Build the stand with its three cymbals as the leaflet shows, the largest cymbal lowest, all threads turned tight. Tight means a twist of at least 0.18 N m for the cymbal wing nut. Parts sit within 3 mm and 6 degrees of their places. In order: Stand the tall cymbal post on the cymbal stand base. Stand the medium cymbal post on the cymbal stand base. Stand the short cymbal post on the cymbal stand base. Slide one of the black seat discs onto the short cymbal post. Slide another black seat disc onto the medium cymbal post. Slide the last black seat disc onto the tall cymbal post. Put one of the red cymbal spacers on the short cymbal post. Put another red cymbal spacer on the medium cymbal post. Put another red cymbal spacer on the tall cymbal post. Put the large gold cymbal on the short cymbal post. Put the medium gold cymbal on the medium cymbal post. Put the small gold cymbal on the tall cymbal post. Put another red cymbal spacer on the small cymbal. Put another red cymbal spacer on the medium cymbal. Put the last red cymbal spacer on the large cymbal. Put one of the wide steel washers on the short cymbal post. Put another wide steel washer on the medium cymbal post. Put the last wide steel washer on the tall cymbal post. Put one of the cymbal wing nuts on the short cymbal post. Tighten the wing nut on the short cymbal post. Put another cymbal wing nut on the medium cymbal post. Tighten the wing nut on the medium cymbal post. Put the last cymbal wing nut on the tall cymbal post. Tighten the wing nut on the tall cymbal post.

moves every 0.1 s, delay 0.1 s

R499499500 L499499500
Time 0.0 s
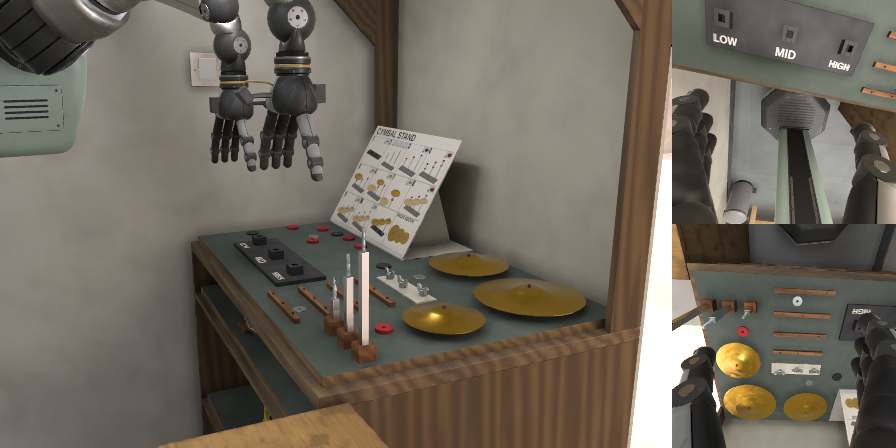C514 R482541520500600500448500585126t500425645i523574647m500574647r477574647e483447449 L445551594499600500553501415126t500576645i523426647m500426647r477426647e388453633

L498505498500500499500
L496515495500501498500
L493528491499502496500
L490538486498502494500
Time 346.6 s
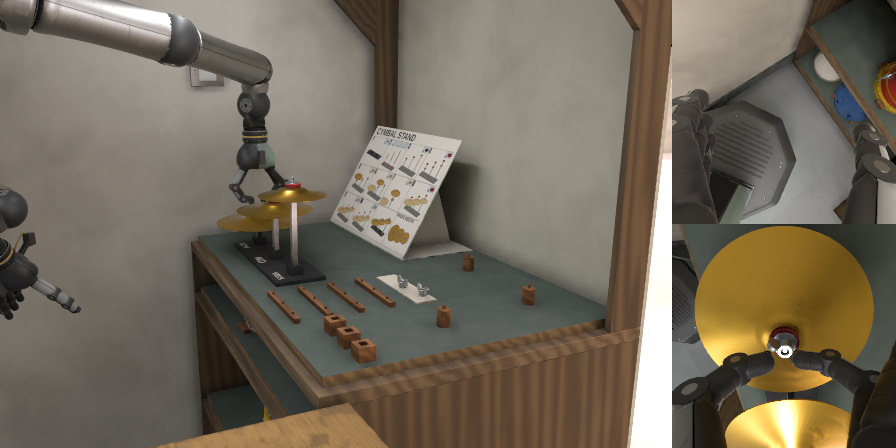C514 R449580634500600500581500558014t500483629i523602630m500515630r477602630e421489569 L345622564520583552596494474126t500576645i523426647m500426647r477426647e286553594

R498491500500441501500m500501500e502481502
R498494500500440500500e503479502
R499497498500439500500t500500499e502485501
R498499498500440501500
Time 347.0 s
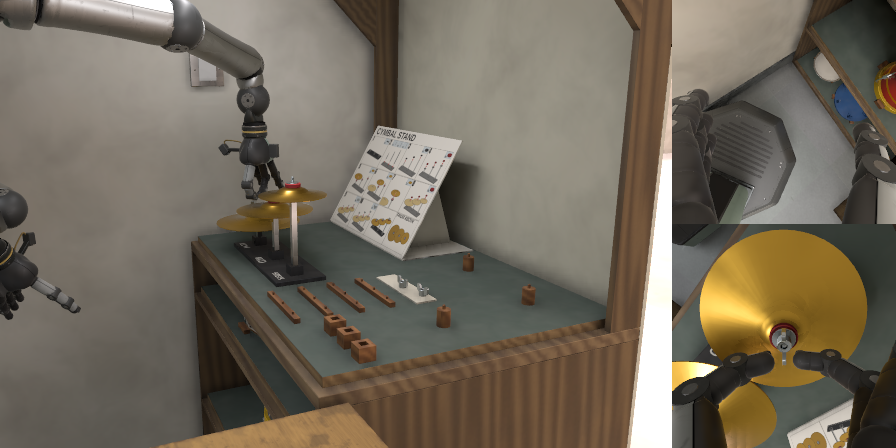C514 R449578634500600500505500600015t500483629i523602630m500515630r477602630e423481569 L345622564520583552596494474126t500576645i523426647m500426647r477426647e286553594

R499499499500441501500
R498498499500441500500
R498498499500442500500
R498499500500442500500
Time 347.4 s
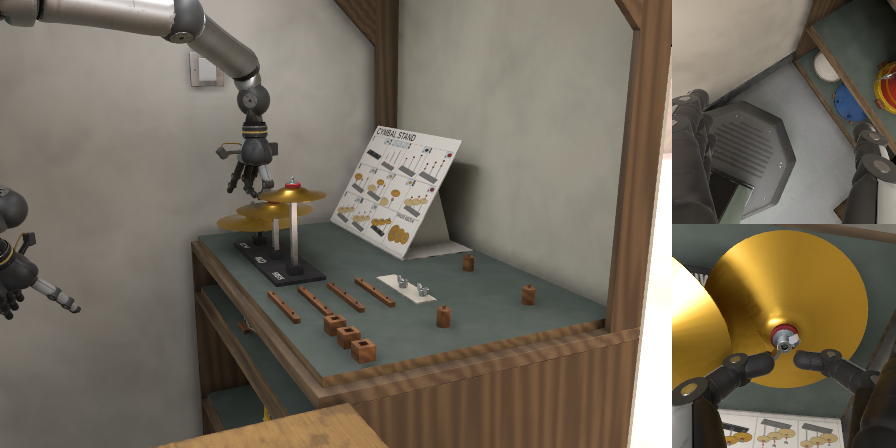C514 R449578633500600500427500568015t500483629i523602630m500516630r477602630e423477569 L345622564520583552596494474126t500576645i523426647m500426647r477426647e286553594

R498499500500441500500
R498499500500440500500
R499499500500440500500
R499502499500444500500
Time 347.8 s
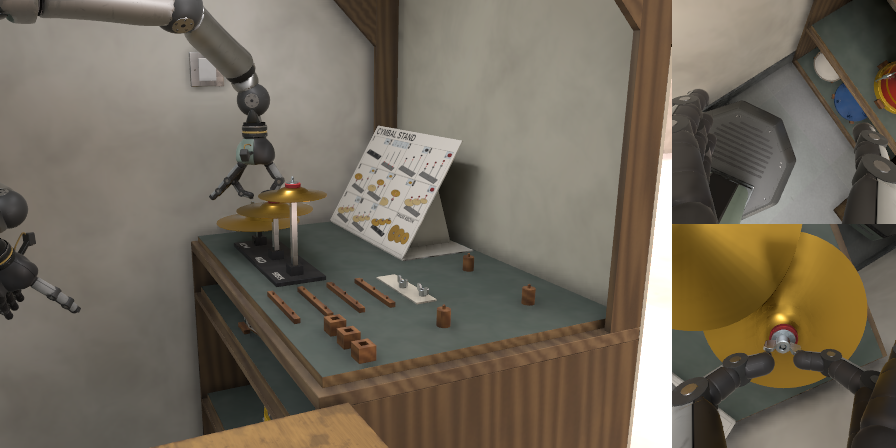C514 R449578634500600500401500485015t500483629i523602630m500516630r477602630e423473570 L345622564520583552596494474126t500576645i523426647m500426647r477426647e286553594

R498505499500453500500
R498507499500485500500
R498504500500522500500
R499502500500546499500
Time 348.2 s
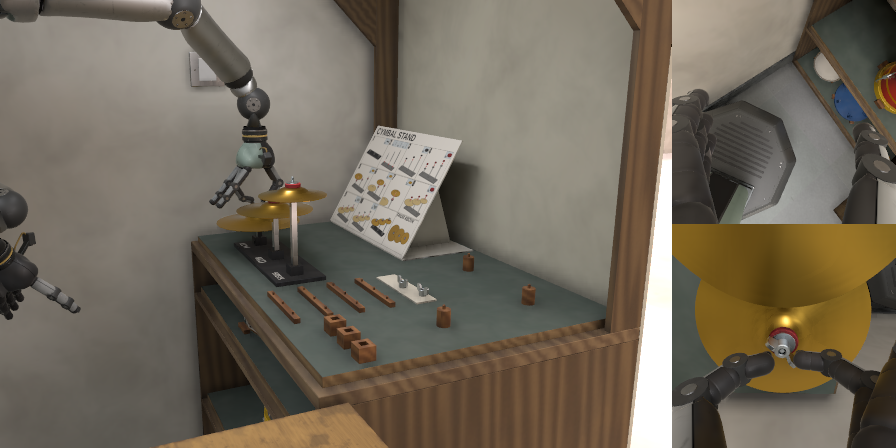C514 R449581634500600500407500462015t500483629i523602630m500516630r477602630e422473571 L345622564520583552596494474126t500576645i523426647m500426647r477426647e286553594

R499500499500557499500
R498500498500560499500
R498499498500560500500
R498499498500560500500t500500501
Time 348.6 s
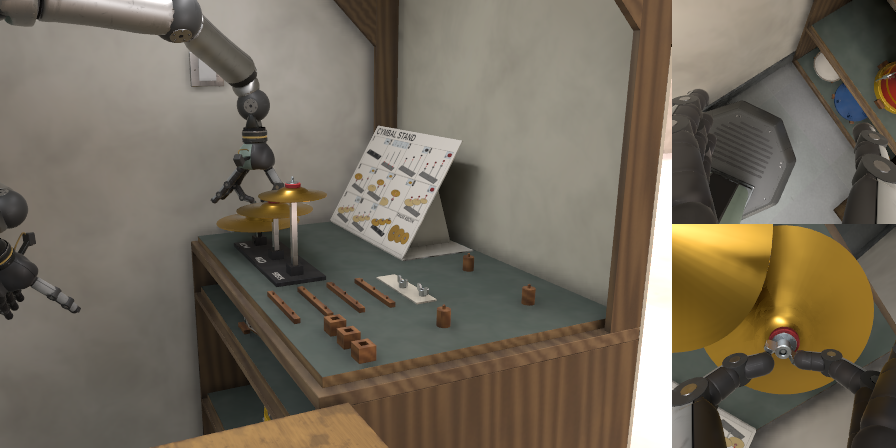C514 R449581634500600500411500546016t500482629i523602630m500516630r477602630e422480570 L345622564520583552596494474126t500576645i523426647m500426647r477426647e286553594

R498499499500560499500e496510501
R498499499500560499500
R498499499500560499500t500501500
R498499499500559500500m500499501
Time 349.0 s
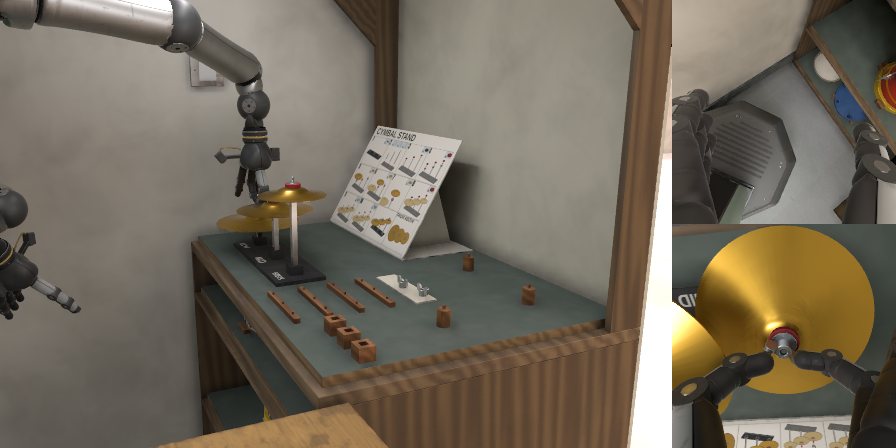C514 R449581634500600500482500598016t500482629i523602630m500516630r477602630e422484570 L345622564520583552596494474126t500576645i523426647m500426647r477426647e286553594

R498499499500559499500
R498499499500560499500m500498500
R498499499501560499500
R498499499501561499500
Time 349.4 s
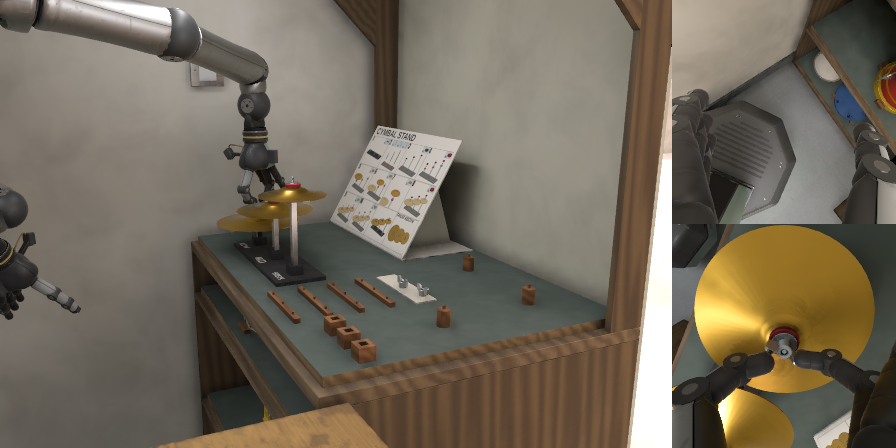C514 R449581634500600500565500576016t500483629i523602630m500516631r477602630e421488570 L345622564520583552596494474126t500576645i523426647m500426647r477426647e286553594

R498499499500559499500
R497499499500539500500m500498499
R498499499500516500500
Rt500501499
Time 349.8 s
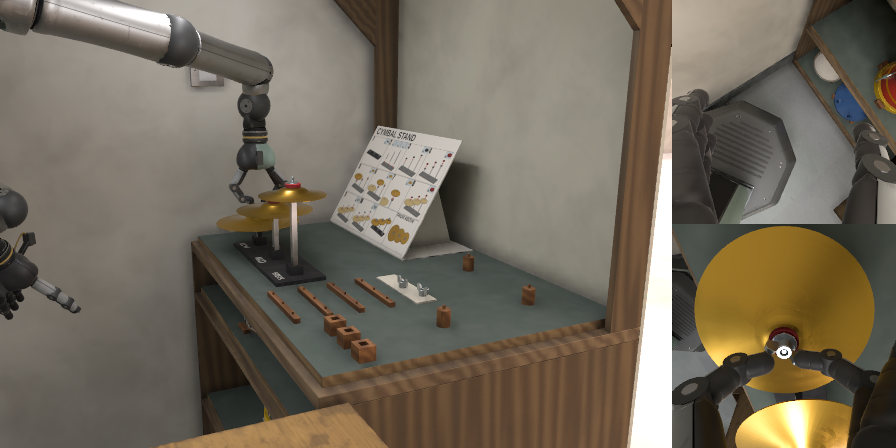C514 R449581634500600500596500527015t500483629i523602630m500516631r477602630e420490570 L345622564520583552596494474126t500576645i523426647m500426647r477426647e286553594

Rm500498499
R498498499500498499500
R498496499500480500500
R498493499500456500500e504488500
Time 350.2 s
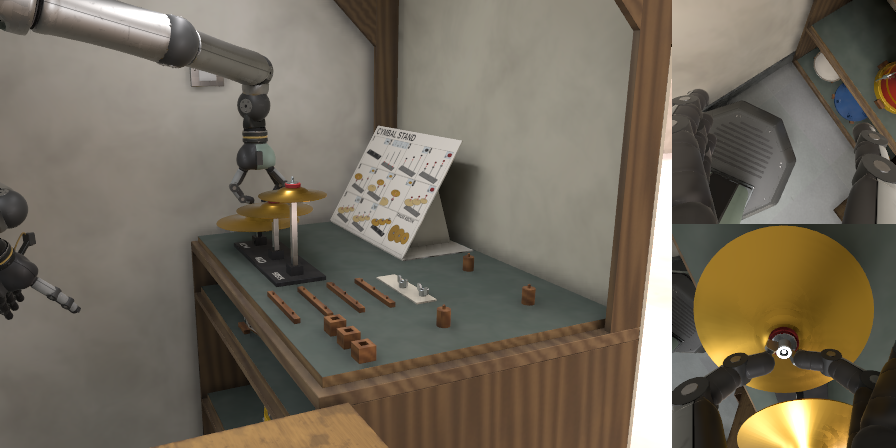C514 R449581634500600500592500538014t500483629i523602630m500515631r477602630e420490570 L345622564520583552596494474126t500576645i523426647m500426647r477426647e286553594

R498491499500443500500m500500499
R498492498500441501500m500501500
R498494499500440501500t500499500
R499497499500440501500
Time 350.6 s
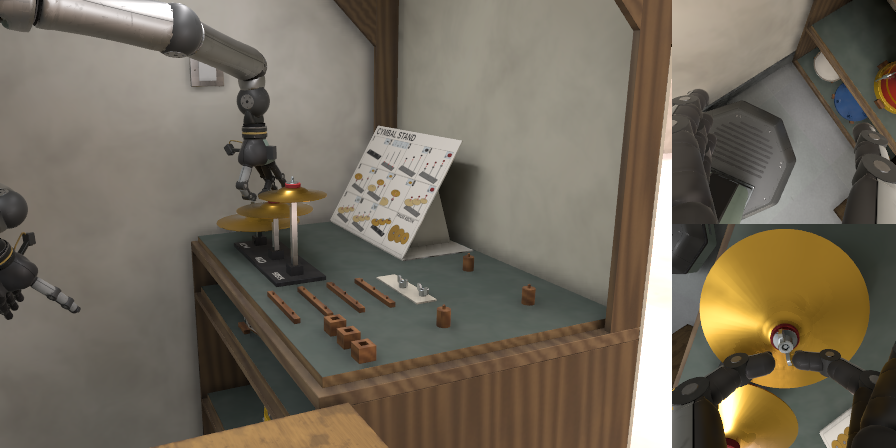C514 R449578634500600500531500595014t500483628i523602630m500515630r477602630e423484569 L345622564520583552596494474126t500576645i523426647m500426647r477426647e286553594

R498499500500439501500
R498498500500440500500e499488504
R498498499500440500500
R498498499500440500500
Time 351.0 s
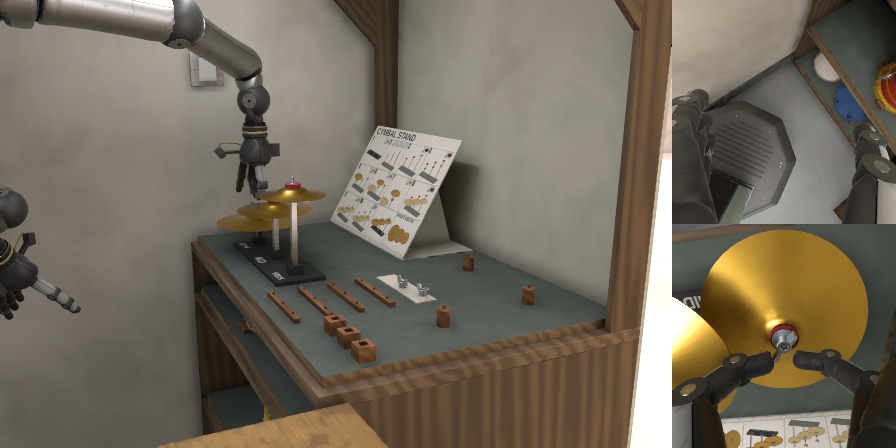C514 R449578634500600500444500583015t500482629i523602630m500515630r477602630e423479569 L345622564520583552596494474126t500576645i523426647m500426647r477426647e286553594

R498499499500440500500
R498499500500440500500
R498499500500441500500
R498499500500440500500
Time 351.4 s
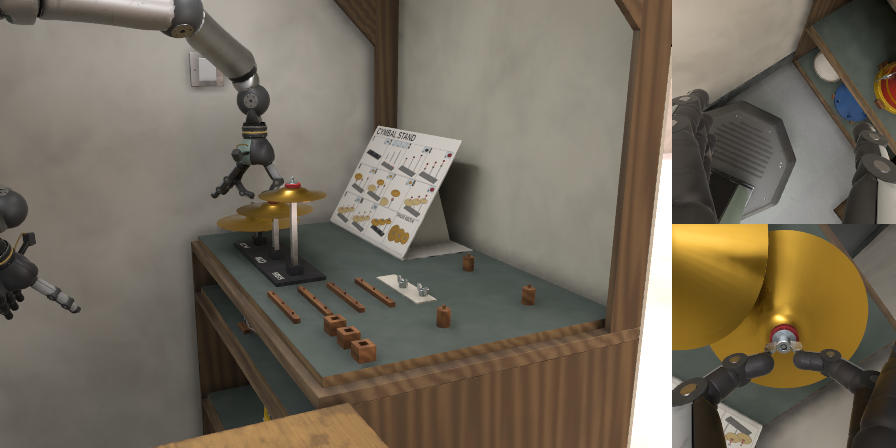C514 R449579634500600500400500509015t500482629i523602630m500515630r477602630e423475570 L345622564520583552596494474126t500576645i523426647m500426647r477426647e286553594

R498502499500444500500
R498506499499453500500
R499506499500480500500
R499504500500512500500
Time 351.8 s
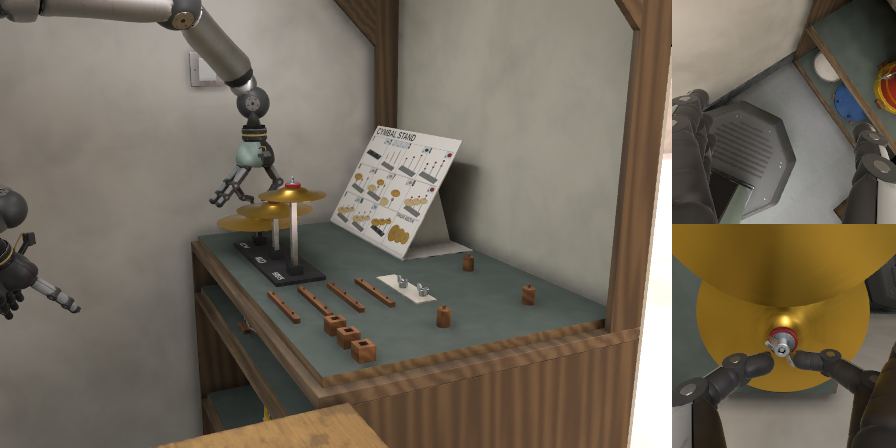C514 R449581634500600500414500449015t500482629i523602630m500515630r477602630e422473571 L345622564520583552596494474126t500576645i523426647m500426647r477426647e286553594

R499502499500538500500
R498500500500553499500
R498499499500560499500
R498499498500560499500t500501500
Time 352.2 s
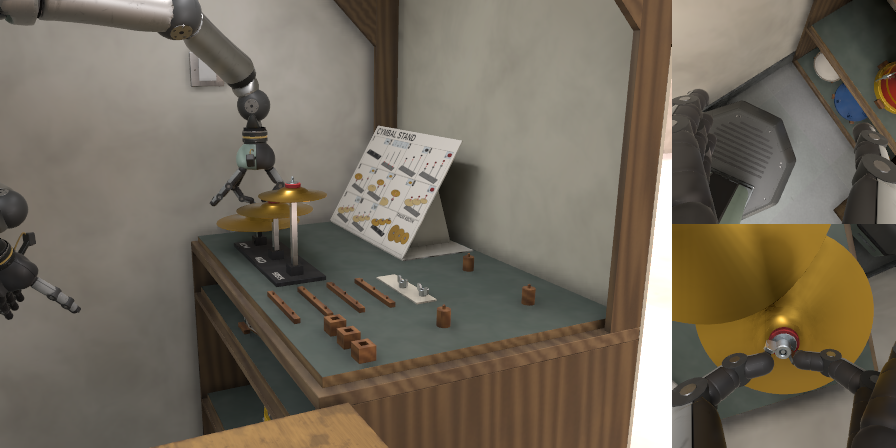C514 R449581634500600500401500515015t500482629i523602630m500515630r477602630e422478571 L345622564520583552596494474126t500576645i523426647m500426647r477426647e286553594

R499499498500561499500
R498499498500561500500
R498499498500561500500t500501500
R498499499500559499500
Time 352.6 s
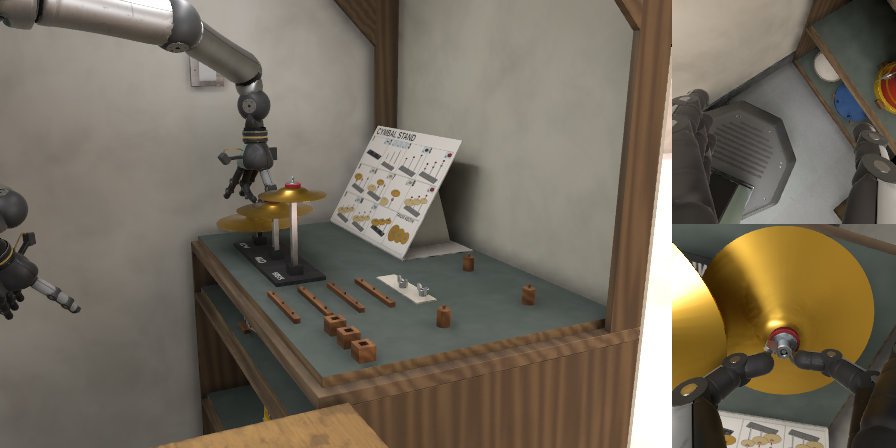C514 R449581634500600500451500587016t500482629i523602630m500516631r477602630e422484570 L345622564520583552596494474126t500576645i523426647m500426647r477426647e286553594

R498499499500560499500m500499500
R497500499500561499500t500501500
R497499498500560499500
R497499498500558499500
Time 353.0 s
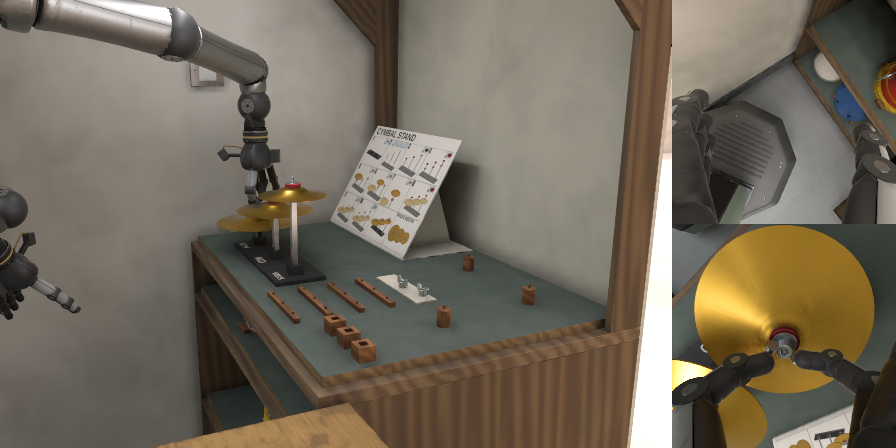C514 R449581634500600500538500592017t500483629i523602630m500517631r477602630e421488570 L345622564520583552596494474126t500576645i523426647m500426647r477426647e286553594

R498500499501540499500m500498500
R498500499500517500500m500497500
R498500499500503500500m500496499
hold
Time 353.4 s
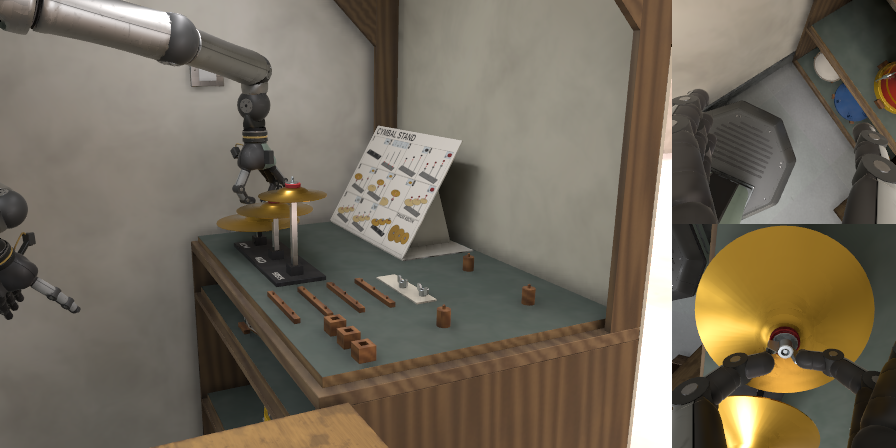C514 R449581634500600500568500573017t500483629i523602630m500517631r477602630e420489570 L345622564520583552596494474126t500576645i523426647m500426647r477426647e286553594

hold
R498500499500515500500m500495499
R498500499500531500500
R498500499500537499500
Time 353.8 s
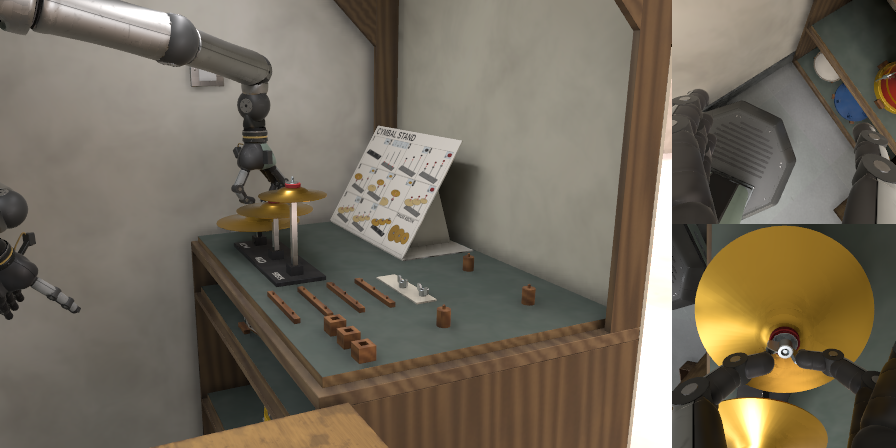C514 R449581634500600500582500557017t500482629i523602630m500517631r477602630e420490570 L345622564520583552596494474126t500576645i523426647m500426647r477426647e286553594

R498500499500535499500m500495498
R498500498500522500500t500502499m500494498
R498500498500509500500
hold
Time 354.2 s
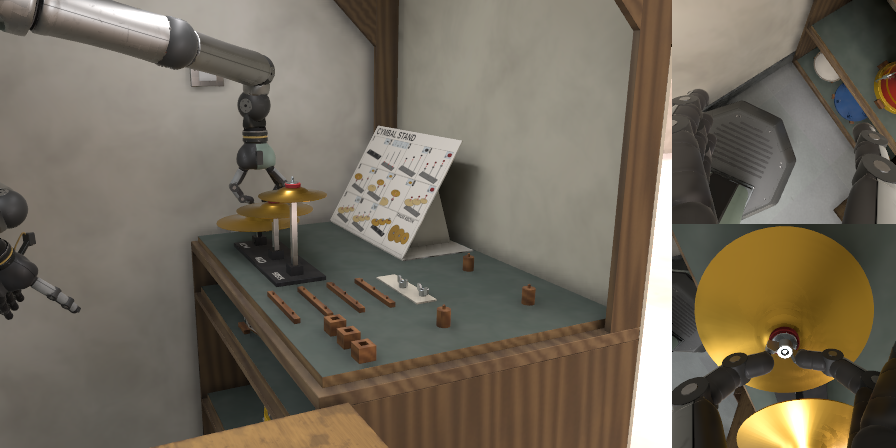C514 R449581634500600500596500528017t500482629i523602630m500517631r477602630e420491570 L345622564520583552596494474126t500576645i523426647m500426647r477426647e286553594

Rm500493497
R498500499500499500500e499496502
R498499499500494500500e500496502 Le500500501
R498498498500488500500t500503499
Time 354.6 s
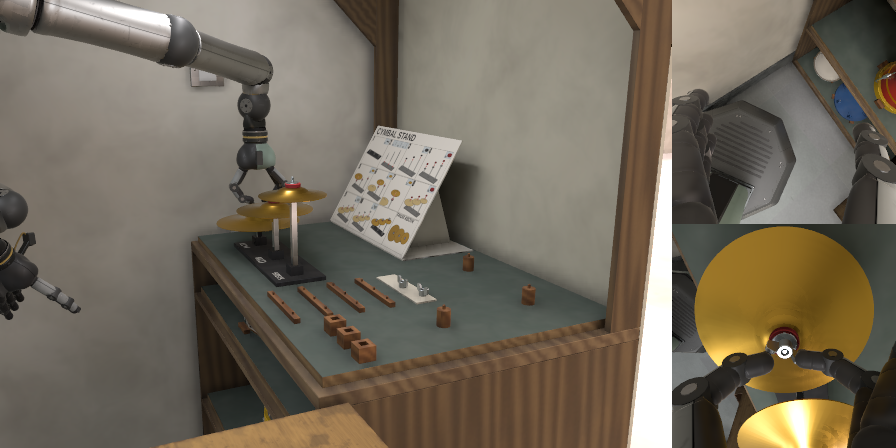C514 R449581634500600500595500531017t500482629i523602630m500517631r477602630e420490570 L345622564520583552596494474126t500576645i523426647m500426647r477426647e285554594

R498497499500485500500m500493497
R498494499500484500500m500493497
R498483499501485500500
R499470499501487500500t500500499m500498498
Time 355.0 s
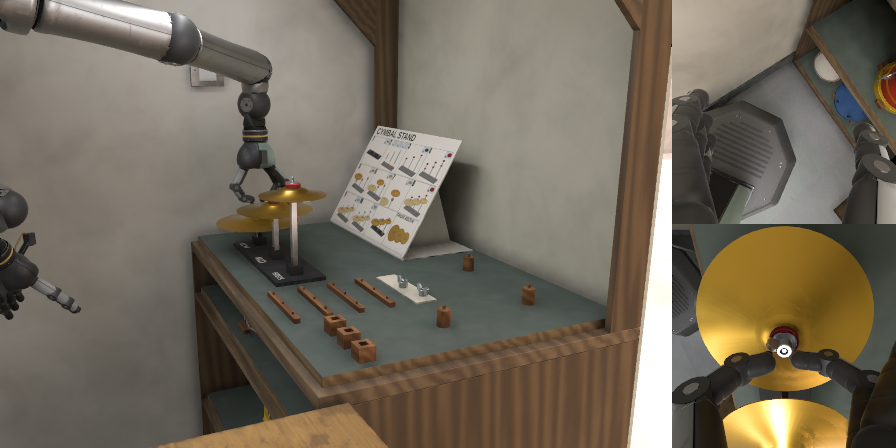C514 R449578634500600500585500552009t500484629i523602630m500511629r477602630e422488569 L345622564520583552596494474126t500576645i523426647m500426647r477426647e286553594

R498461500500492500500t500498500m500504501e507474497
R498458501m500505502e505469500
R498463500t500497501m500506502e503473500
R498474499500500500500e502480499
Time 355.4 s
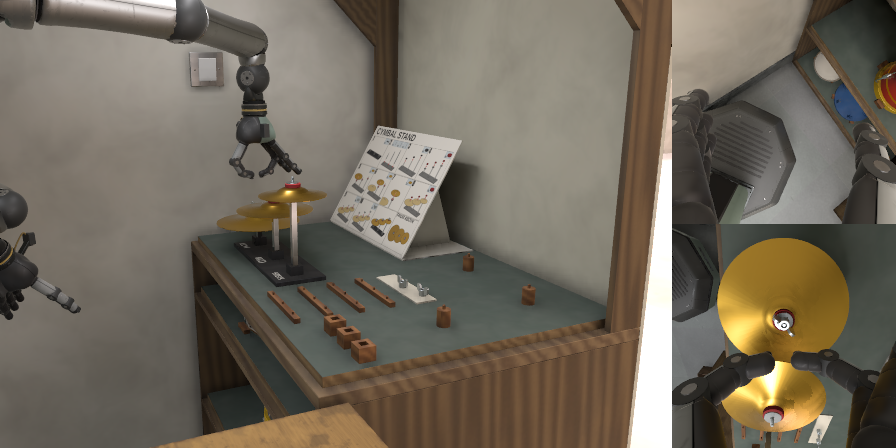C514 R449562634500600500581500558014t500483629i523602630m500515630r477602630e426477566 L345622564520583552596494474126t500576645i523426647m500426647r477426647e285554594

R498485499t500498500
hold
hold
hold
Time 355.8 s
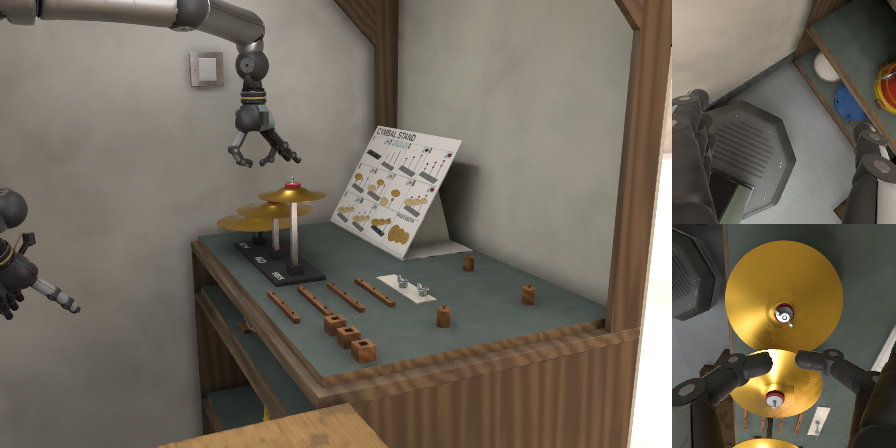C514 R449559633500600500581500558018t500481629i523602630m500517631r477602630e427473565 L345622564520583552596494474126t500576645i523426647m500426647r477426647e286553594

hold
hold
B502497498
B507488493
B514475485
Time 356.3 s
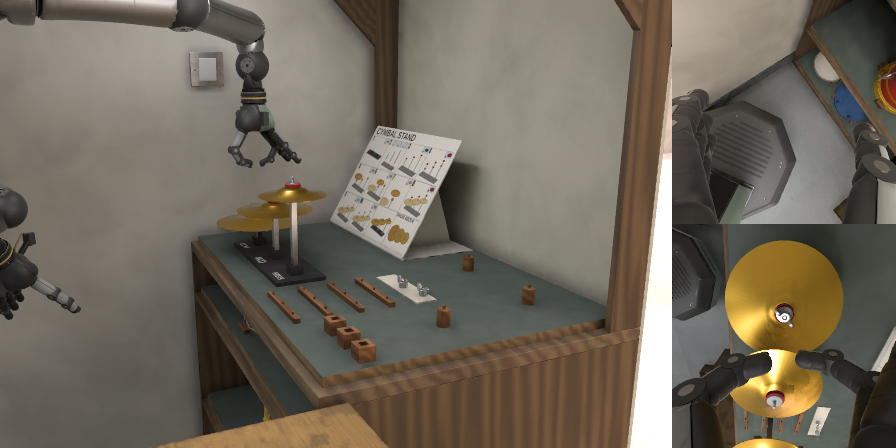C514 R450559633500600500582500558019t500481629i523602630m500517631r477602630e429474564 L346622564520583552596493473126t500576645i523426647m500426647r477426647e289553594

B520463478
B525454472
B528448469
B528448469
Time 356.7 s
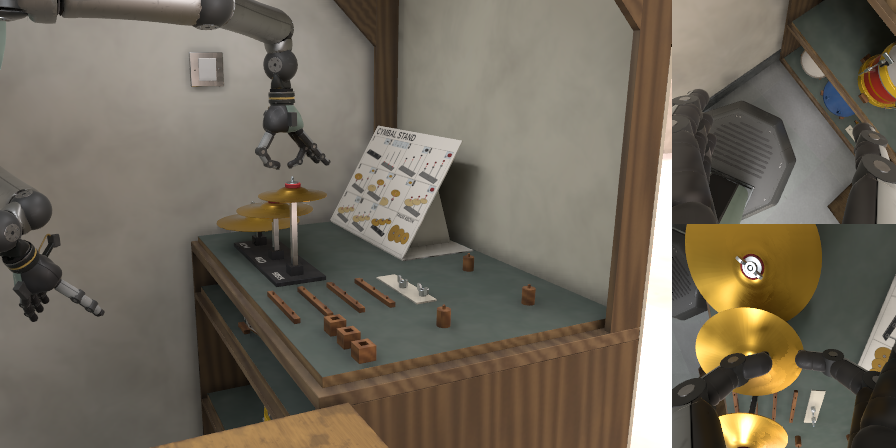C514 R476559619500600500585500552019t500481629i523602630m500517631r477602630e452474551 L367622558524583550594493467126t500576645i523426647m500426647r477426647e314553591

B526452471
B522459475
B516469481
B510482488
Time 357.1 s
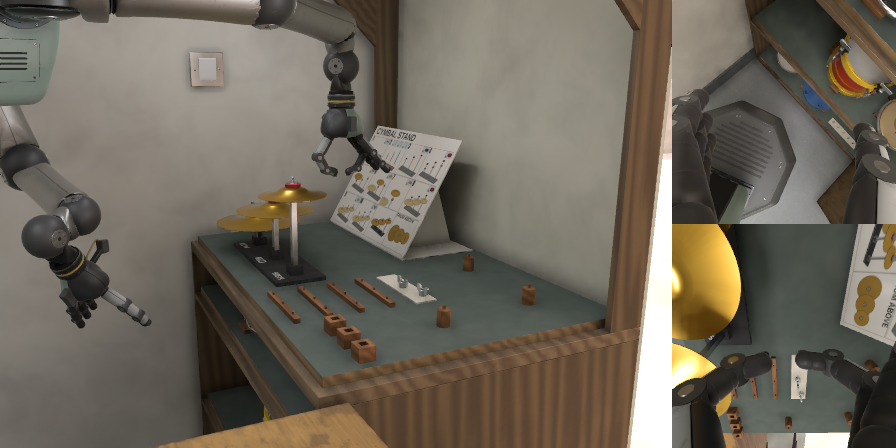C514 R505559601500600501589500545019t500481629i523602630m500517631r477602630e473473536 L392622548527583549591494459126t500576645i523426647m500426647r477426647e338553587

hold
hold
hold
hold
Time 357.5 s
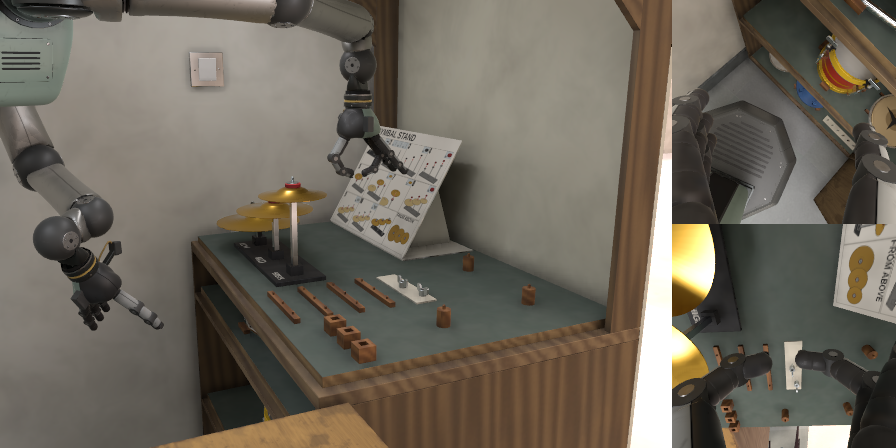C514 R508559598500600500590500544019t500481629i523602630m500517631r477602630e475473535 L394622547528583548591493458126t500576645i523426647m500426647r477426647e340553587

hold
hold
hold
hold
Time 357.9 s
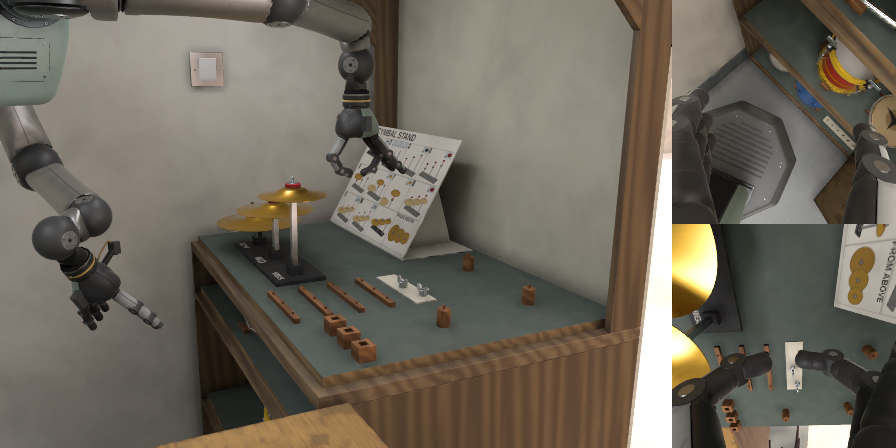C514 R509559598500600500590500544019t500481629i523602630m500517631r477602630e475474535 L395622547528583548591494458126t500576645i523426647m500426647r477426647e341553586

hold
hold
R504508489m500501500e502501494
R511518477t500499500e507501486
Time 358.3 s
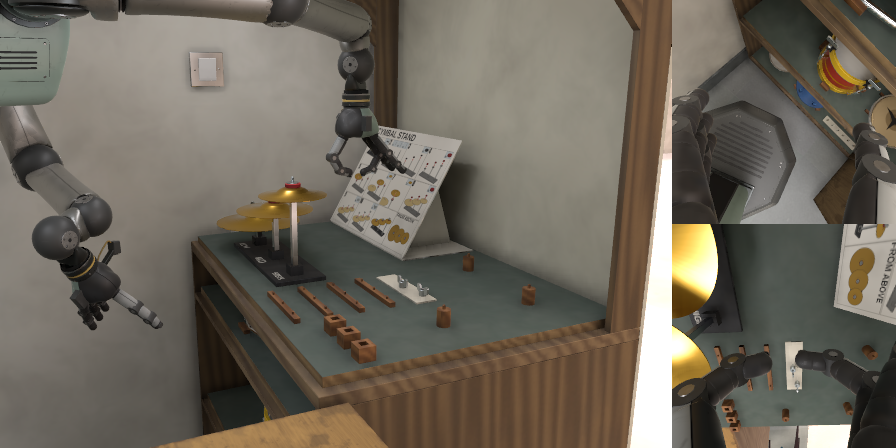C514 R508559598500600500590500544019t500481629i523602630m500517631r477602630e475474533 L394622547528583548591494458126t500576645i523426647m500426647r477426647e341553586

R514525469500501500500m500502500e508502480
R515527467t500498500e508500482
R516528465500501500500m500502500
R516529465500501500500
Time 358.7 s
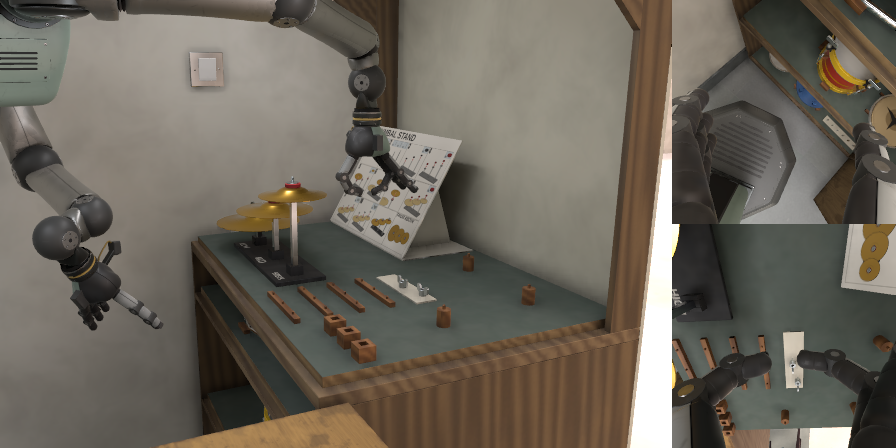C514 R516571585500600500590500543021t500480629i523602630m500519631r477602630e479474525 L394622547528583548591494458126t500576645i523426647m500426647r477426647e341553586

R516530465500501500500t500498500
R517529465m500501500
R516528466500501499500m500501500
R515527467
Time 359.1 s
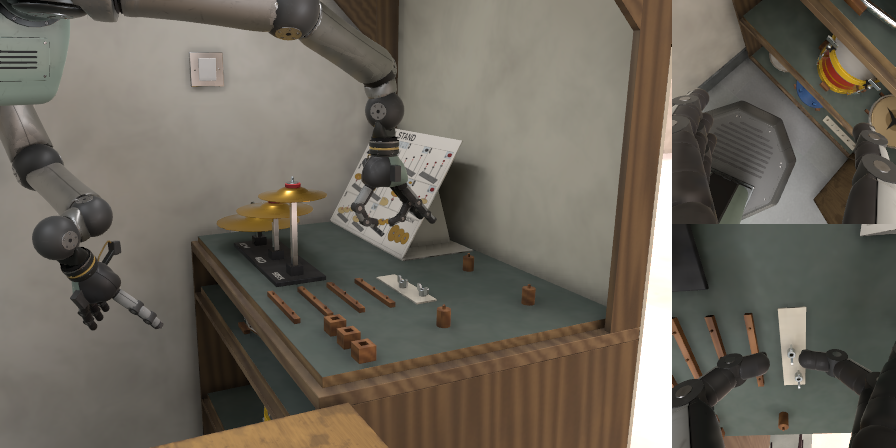C514 R524584570500600500591500542024t500478628i523602630m500520631r477602630e480482517 L394622547528583548591494458126t500576645i523426647m500426647r477426647e341553586

R513522472500501500500
R510517478500501500500
R504509488
hold
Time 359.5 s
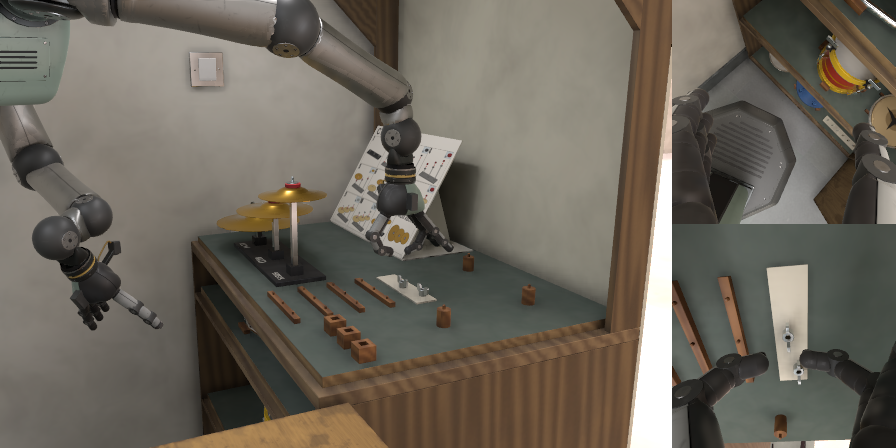C514 R530594559500600500592500540025t500478628i523602630m500521631r477602630e480487515 L394622547528583548591494458126t500576645i523426647m500426647r477426647e341553586

hold
hold
R500510500
R502521500
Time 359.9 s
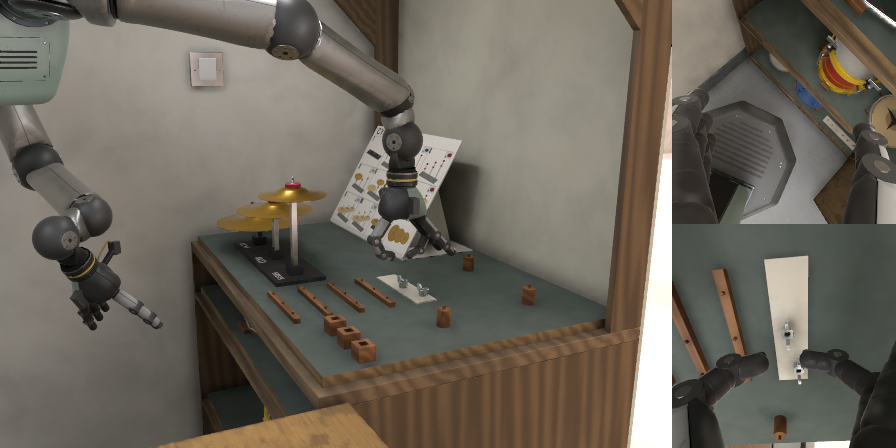C514 R531596559500600500592500540025t500478628i523602630m500521631r477602630e479488516 L394622547528583548591494458126t500576645i523426647m500426647r477426647e341553586

R501524500500501500500e489520521
R501520500
R499516500
R498513500
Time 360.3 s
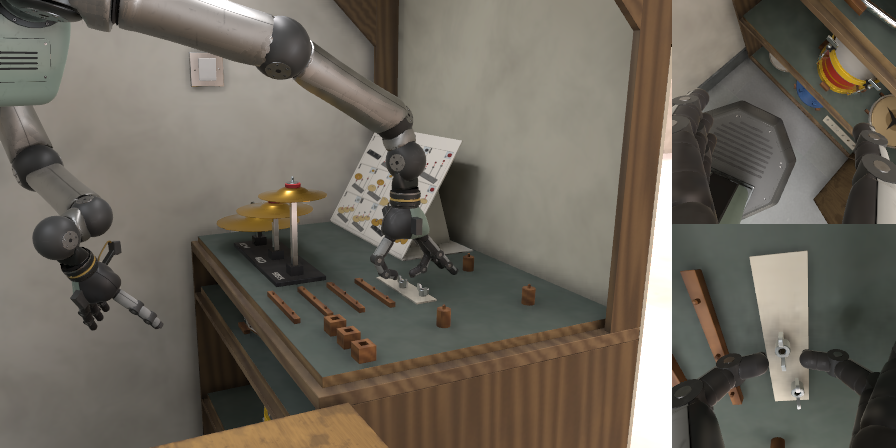C514 R532605559499600500592501539025t500478628i523602630m500521631r477602630e475496524 L394622547528583548590494458126t500576645i523426647m500426647r477426647e340553586

R498507499500500499500
hold
hold
Rt500502501i500501499m500498500r500501499
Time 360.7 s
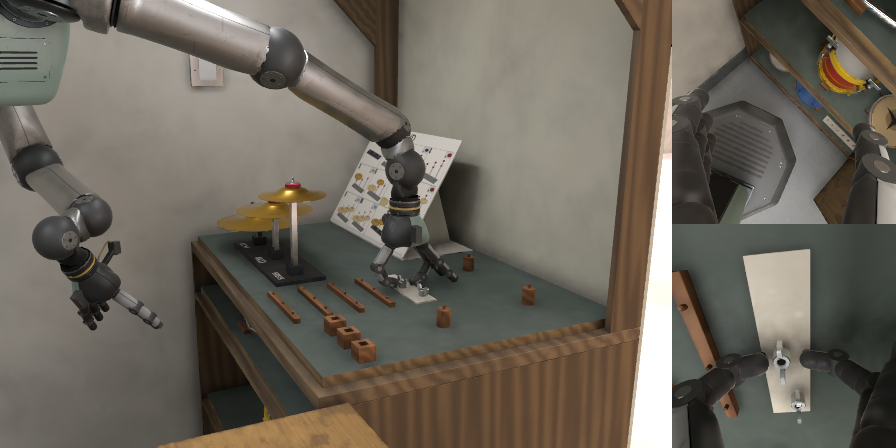C514 R532608559500600500592500539025t500478628i523602630m500521631r477602630e474499526 L394622547528583548591494458126t500576645i523426647m500426647r477426647e341553586

Rt500505501m500495500
Rm500495500
Rt500504500m500495500
Rt500503500m500495500
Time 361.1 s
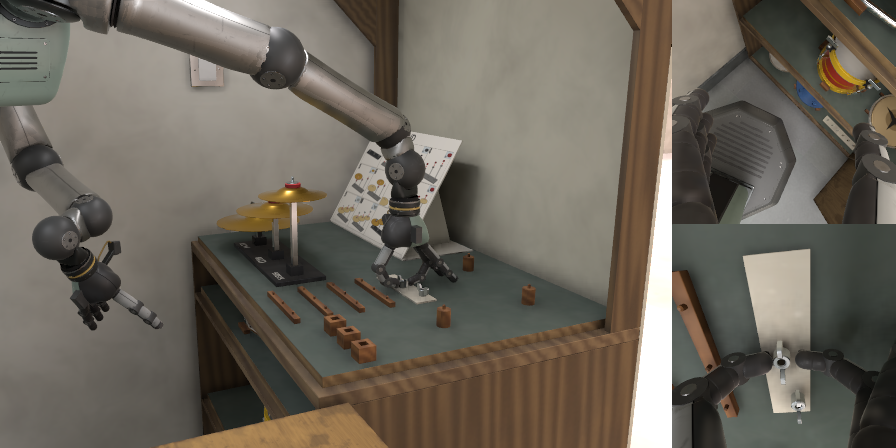C514 R532608559500600500592500539016t500482629i523601631m500516631r477601630e474499525 L394622547528583548591494458126t500576645i523426647m500426647r477426647e341553586

Rt500503500m500495500
Rt500503500m500495500
Rt500500498m500497498r500501499
Rt500503497i500499501m500492495r500499501
Rt500507495i500496503m500488492r500496504
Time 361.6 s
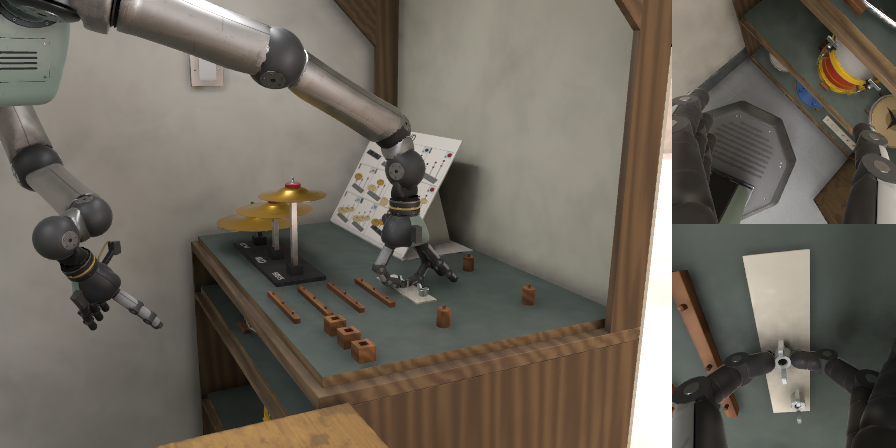C514 R532608559500600500592500539012t500483629i523601631m500513631r477601631e474499525 L394622547528583548591494458126t500576645i523426647m500426647r477426647e341553586

Rt500508495i500493506m500488492r500493506
Rt500509495i500493505m500487493r500492506
Rt500508496i500494505
Ri500493505r500494504
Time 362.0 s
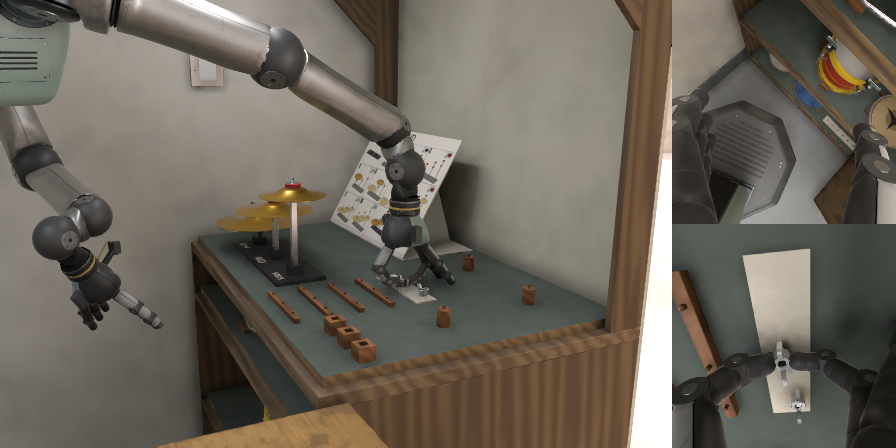C514 R532608559500600500592500539009t500484628i523594637m500511630r477593637e474499525 L394622547528583548591494458126t500576645i523426647m500426647r477426647e341553586

Ri500493504r500494504
Ri500495503r500494504
Ri500496503r500494503
R497495499i500493504r500496502
